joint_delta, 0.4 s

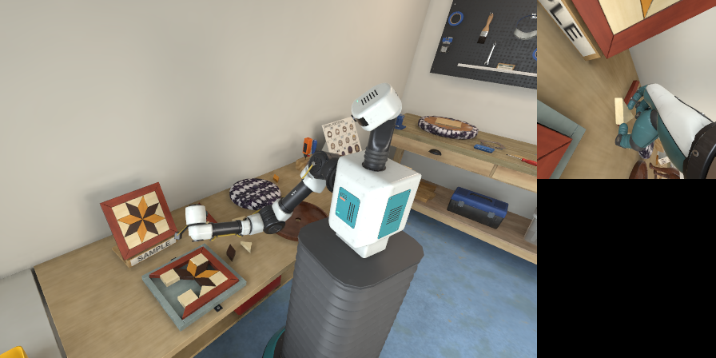R joints 22 22 80 -28 -111 48, 370 -504 65, -55 -12 -83, 21 -98 0, 19, tips 17 23 107, 17 69 108, 6 45 62, -10 42 56, -22 42 51. Torso joints 323. Base. Camera 679 486 884, -46 -74 -48, -87 50 7

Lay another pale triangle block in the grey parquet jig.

R613369361372535513485t500506498i501493498m500500501r500500500l500500500
